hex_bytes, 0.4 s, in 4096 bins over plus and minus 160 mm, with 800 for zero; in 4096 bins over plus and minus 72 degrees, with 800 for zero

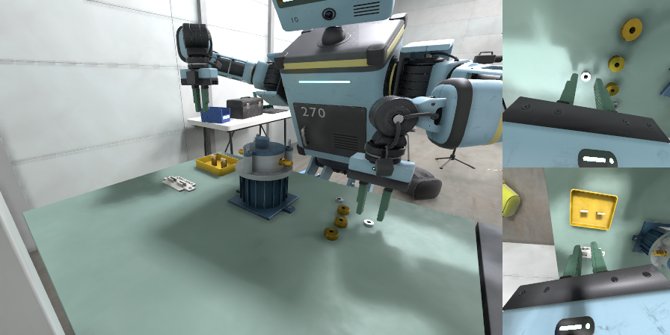R -165 90 780, 0 100 1, 92 0 -39, 18. L 261 274 435, -1 100 0, -76 -1 65, 31. Base. Camera 311, 0 36 93, 100 1 0

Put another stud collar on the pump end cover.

800800800800800800D698038008FF7ED808800B7A800800800
